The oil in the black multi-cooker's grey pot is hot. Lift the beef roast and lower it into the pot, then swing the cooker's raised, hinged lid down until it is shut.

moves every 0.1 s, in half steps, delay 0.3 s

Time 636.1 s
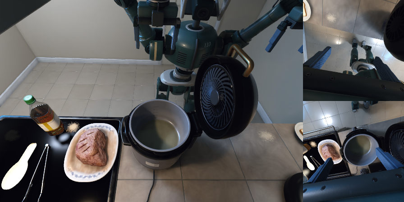C550 R508563364500600500600500500110e476538425 L622563362500600500400500500110e654538423

hold
R491510496499510498500e486508496
R478524490498524497500e465520492
R458542483497544495500e444536486
R442558476498562492500e427554485
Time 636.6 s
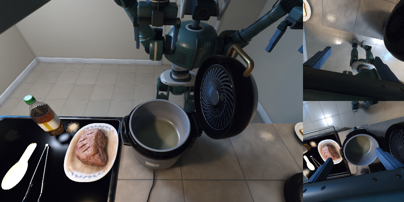C550 R507564364501600500600499496110e474539425 L622563362499600500400499500110e654538423

R430570471497574490500e419570484
R424576468497582488500e421578488
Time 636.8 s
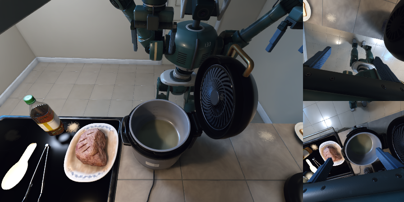C550 R503568362502600499598498481110e469543423 L622563362499600500400499500110e654538423

R423580466499586487500e430578494
R421580467501588486500e441570502
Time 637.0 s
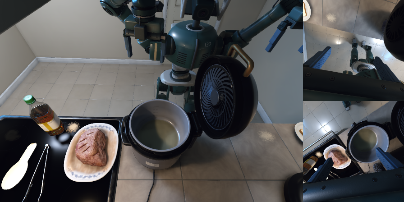C550 R495576358505600497589494455110e460550421 L622563362499600500400499500110e654538423

R421580467503588485500e448568507
R421580467504586484500
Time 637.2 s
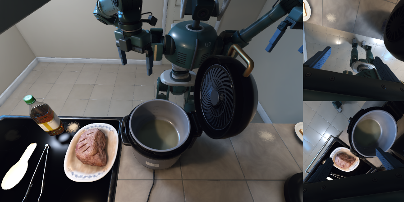C550 R487585355509599494569489429110e452559421 L622563362499600500400499500110e654538423

R421580467504584484500e464560509
R421582467505586481500e468558509
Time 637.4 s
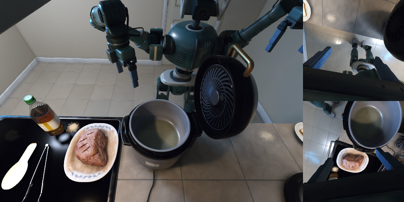C550 R478594351513599491541487410110e446566421 L622563362499600500400499500110e654538423

R421580467507586480500e476550507
R421578467509584479500e481550499
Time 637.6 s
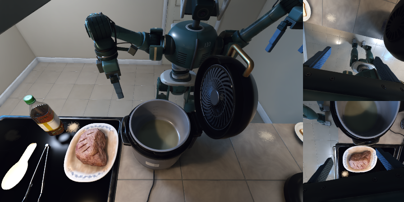C550 R469603347516598489509487401110e442573422 L622563362499600500400499500110e654538423

R421578467510584478500e485548495
R421580467512584477500e491542492
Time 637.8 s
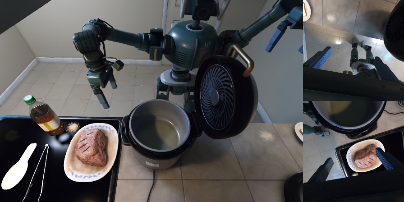C550 R461612343520597486476491403110e439579423 L622563362499600500400499500110e654538423

R422578469514582476500
R422580469516582475500
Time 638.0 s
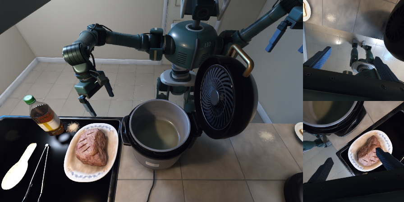C550 R452620339523596483446498416110e438584422 L622563362499600500400499500110e654538423

R425576467516578475500
R429570469516572475500
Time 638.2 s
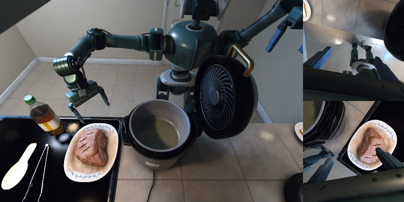C550 R443629336526595481423509437110e437588420 L622563362499600500400499500110e654538423

R441558474513560479500
R458542480510544485500
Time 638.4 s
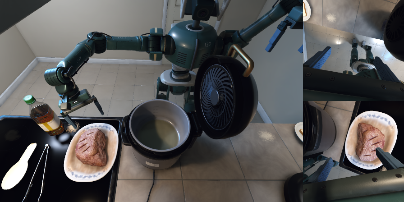C550 R435638332530593479409521464110e438590417 L622563362499600500400499500110e654538423

R476524486505526493500
R492508493501510497500
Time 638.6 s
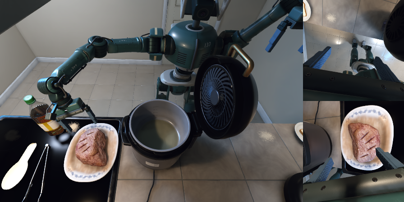C550 R428645330533592477406530488110e440593411 L622563362499600500400499500110e654538423

hold
hold
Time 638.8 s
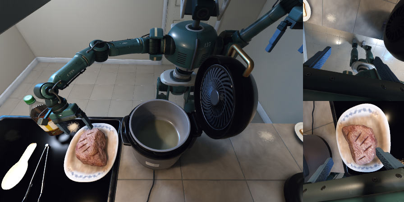C550 R425648328533591475406534499110e442595408 L622563362499600500400499500110e654538423

R500504500
R497524495494502497500
